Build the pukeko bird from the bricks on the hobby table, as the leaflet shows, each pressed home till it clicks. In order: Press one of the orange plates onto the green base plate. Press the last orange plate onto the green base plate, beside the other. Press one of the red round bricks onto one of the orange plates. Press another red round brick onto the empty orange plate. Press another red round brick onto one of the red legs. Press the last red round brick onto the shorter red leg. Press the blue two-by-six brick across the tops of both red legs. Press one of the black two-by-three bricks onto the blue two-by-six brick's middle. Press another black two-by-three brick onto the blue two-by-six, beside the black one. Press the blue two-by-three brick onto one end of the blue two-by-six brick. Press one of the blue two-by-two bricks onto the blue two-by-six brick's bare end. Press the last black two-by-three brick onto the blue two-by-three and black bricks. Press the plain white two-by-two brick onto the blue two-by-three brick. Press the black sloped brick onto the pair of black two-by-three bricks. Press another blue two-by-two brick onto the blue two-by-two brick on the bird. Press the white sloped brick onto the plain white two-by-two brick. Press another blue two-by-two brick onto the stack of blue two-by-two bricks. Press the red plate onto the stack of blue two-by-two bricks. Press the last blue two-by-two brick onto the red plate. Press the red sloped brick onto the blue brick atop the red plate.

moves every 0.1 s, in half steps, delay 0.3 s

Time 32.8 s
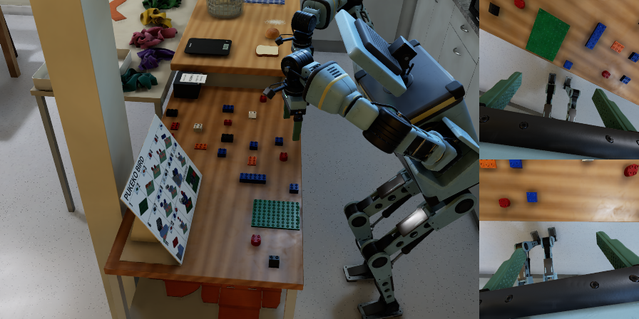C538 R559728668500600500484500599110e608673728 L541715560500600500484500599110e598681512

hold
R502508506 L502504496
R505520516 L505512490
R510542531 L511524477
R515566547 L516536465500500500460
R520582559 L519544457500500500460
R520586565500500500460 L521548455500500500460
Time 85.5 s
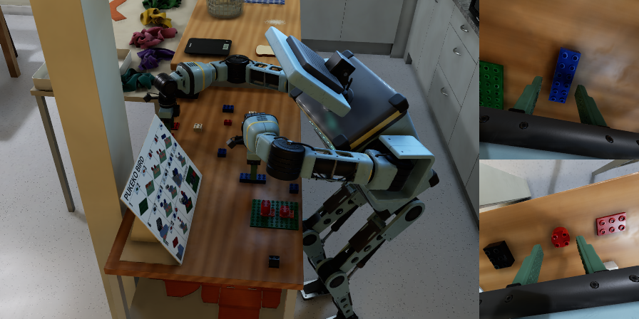C538 R433783649500600500509500600052e500731687 L515784587501600500508500600052e534710515

R500516504 L498516504
R500532506 L497532508
R500536506 L497534508
R500528502 L498526504e498508504
R500514500 L500514500
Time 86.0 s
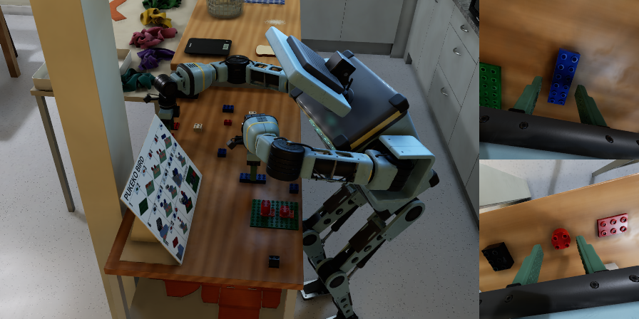C538 R433784650500600500509500600052e500731687 L515785587500600500508500600052e533710515

hold
hold
R500500500500500500460 L500500500500502500460
R500500500500500500460 L500500500500502500460
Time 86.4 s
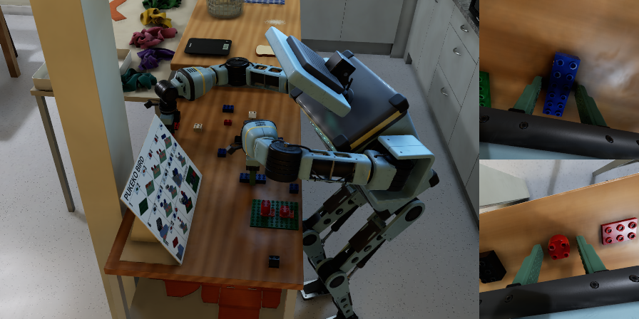C538 R433790650500600500509500600052e500734687 L515791588500600500508500600052e533713517

R500500500500500500460 L500500500500500500460
R500500500500500500468 L500500500500500500466
hold
hold
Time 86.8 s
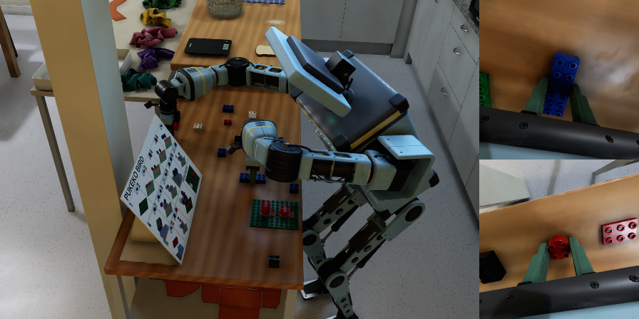C538 R433790650500600500509500600031e500734687 L515791588500600500509500600031e533713517

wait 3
R502484498 L500488500
R506466494 L500474498
R526456472 L505456484
R553456448e507480514 L514444467
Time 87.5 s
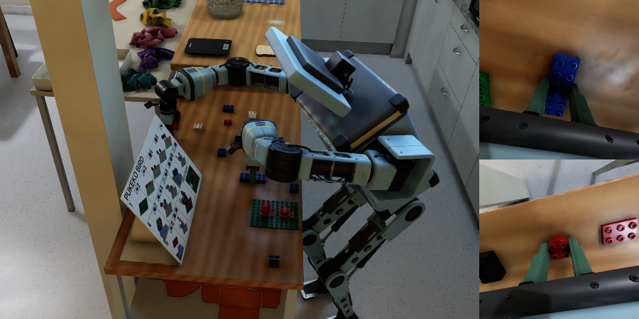C538 R433790650500600500509500600030e500734687 L515791588501600500509500600030e533713517

R570462431 L521446449
R575470425 L526460434e524466434
R579478421 L527470428e527472428
R579482421 L527476424e531478426
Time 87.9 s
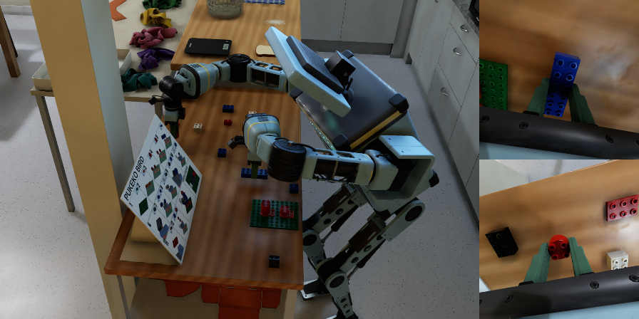C538 R441781643499600500509500600030e501731689 L516781584500600500509500600030e534708513

R579484421 L529480424e535482426
R581488421 L531486422
R581488421 L529488422
R581490419 L529490420
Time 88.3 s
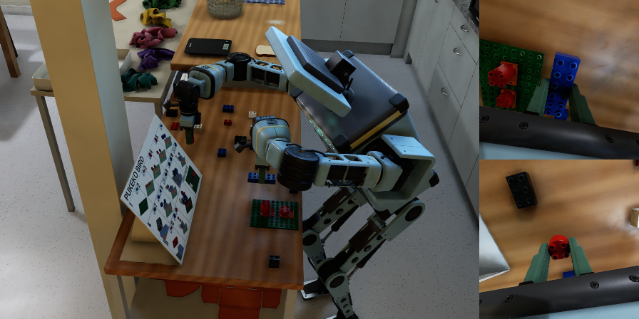C538 R457776626500600501509499600030e501729689 L522775568500600500509500600030e540702497

R579492419498500500500e477494455 L529490420
R579492421e477492449 L531492422e558496430
R581492421e474494442 L531494422e562498432
R581494421 L529496422e566504434
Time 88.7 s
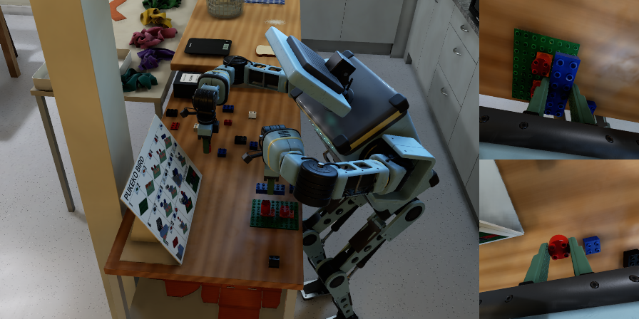C538 R477774607500600501509499600030e496729680 L530772549500600500509500600030e552701477

R581496421 L529498422e570506437
R581496421 L531500420
R581496421 L531500422
R581498421 L529500422
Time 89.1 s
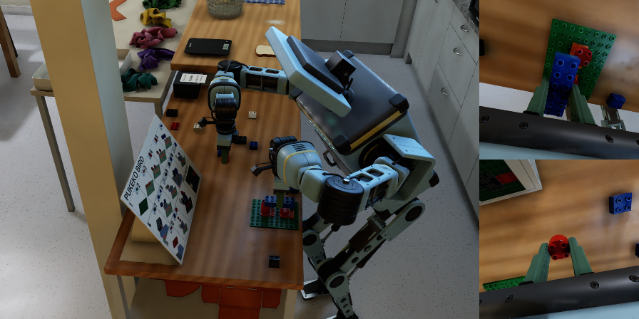C538 R492772592500600501509500600030e492728670 L535771534500600500509500600030e563701466

R581500421 L529502422
R579500421e500494400 L531504422
R579502421e507490397 L529506422e592522464
R581502421e515496395 L529506422
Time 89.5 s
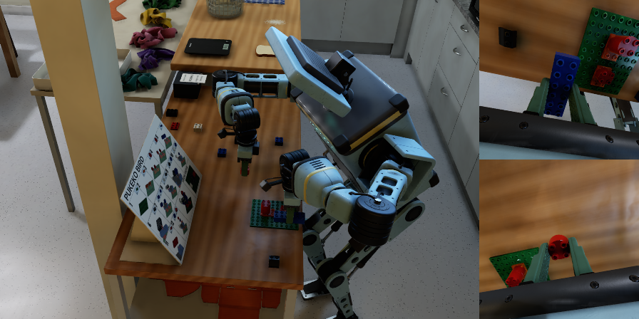C538 R510772575500600501509499600030e488728650 L542771517500600500509500600030e580705453

R581506421e523498394 L531508422500500500500
R579510423498500500500e530500400 L529512424
R572514429e534504408 L525514428
R562520440e533508424 L522518438
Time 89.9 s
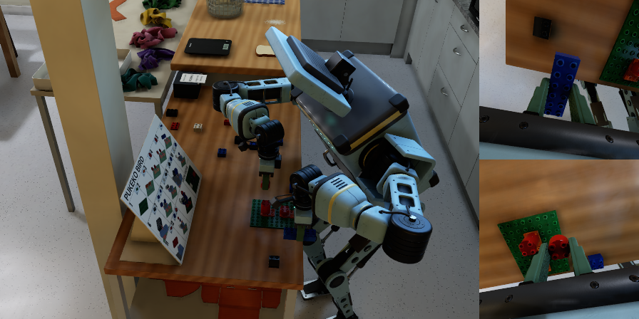C538 R527772558500600501509499600030e490726627 L549772500500600500509500600030e600710446

R538526463 L515518459
R513526485 L509516479
R502516498
R500506502 L500502498
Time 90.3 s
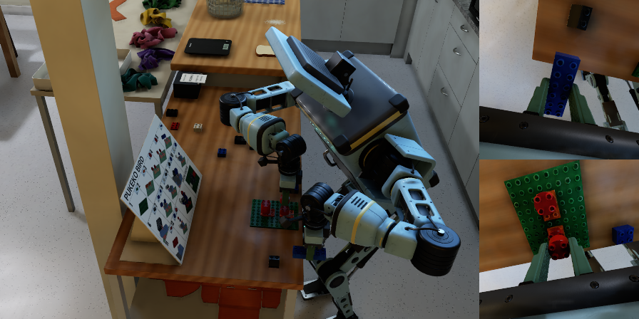C538 R542776544500600501509499600030e497727607 L554776486500600500509499600030e617718443

hold
L500500500
hold
R496504500
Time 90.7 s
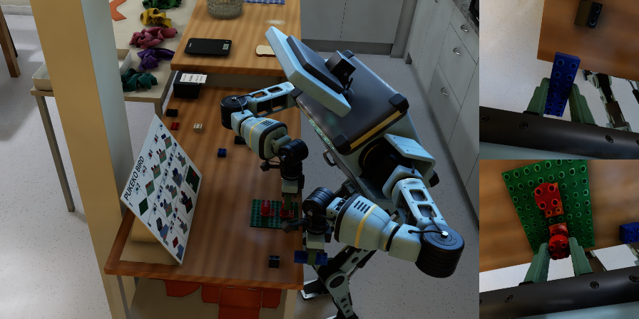C538 R542779543500600500509500600030e498729605 L555777484500600500509500600030e620720443

R496508500
R496510502
R494508502
R494506502
R496504500
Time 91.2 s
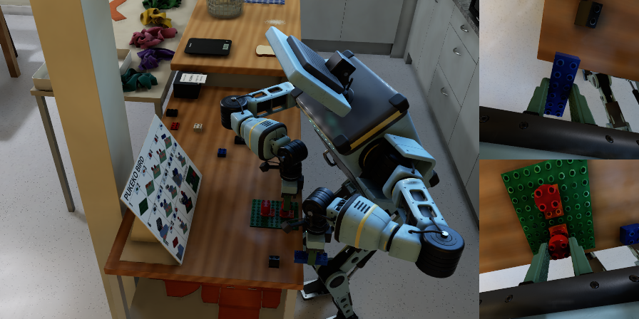C538 R542780543500600500509500600030e497730606 L555777484500600500509500600030e620720443

R500504500
R502506500
hold
hold
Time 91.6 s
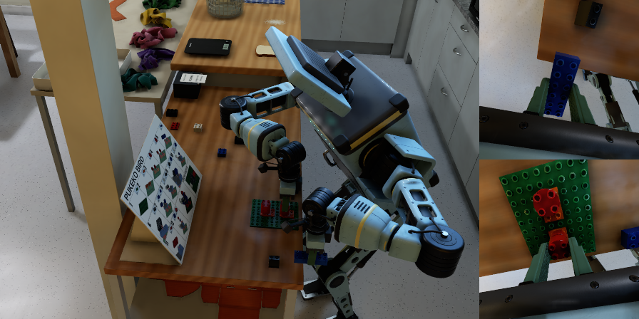C538 R541781544500600500509500600030e497730606 L555777484500600500509500600030e620720443

R500512500
R500520500500498498500
R500522500
hold
R500510500
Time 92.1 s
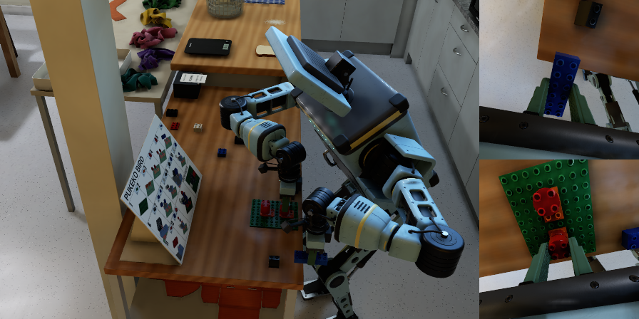C538 R541782544500600500509500600030e497731606 L555777484500600500509500600030e620719443

R500502500
R500500500500500500500
hold
hold
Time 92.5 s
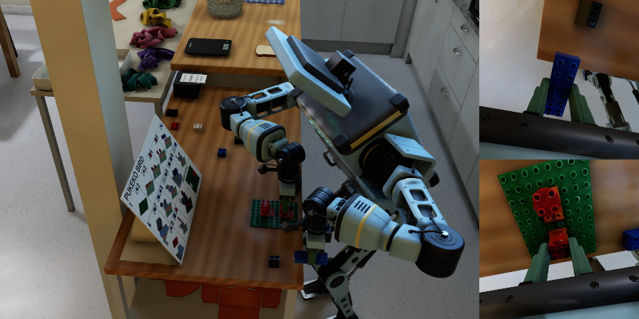C538 R541782544501600500508500600030e497731607 L555777484500600500509500600030e620720443

R502500500500500500519
hold
R500500500
hold
R500492500 L498500504
R500476500 L495498512
